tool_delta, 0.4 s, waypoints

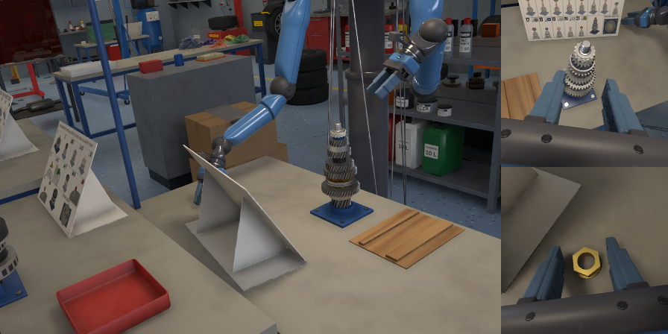R -232 672 1407, -31 64 -70, -91 0 41, 51. L 329 324 1294, -75 65 -14, -18 0 98, 46. Base. Camera 695, -4 37 93, 99 11 0

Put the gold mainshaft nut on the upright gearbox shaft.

R501500500500500500459 L500500500500500500500 B500500500
